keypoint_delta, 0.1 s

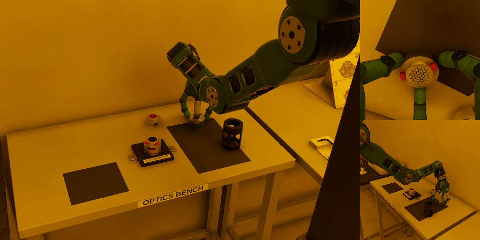R 84 732 1155, 0 100 0, -91 0 -41, 53, tips 0 -34 153, 31 18 153, -31 18 153. Camera 1601, 2 54 84, 100 -4 0

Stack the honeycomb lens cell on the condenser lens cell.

R500501499481500493519500510t500506500i497498500m505497500
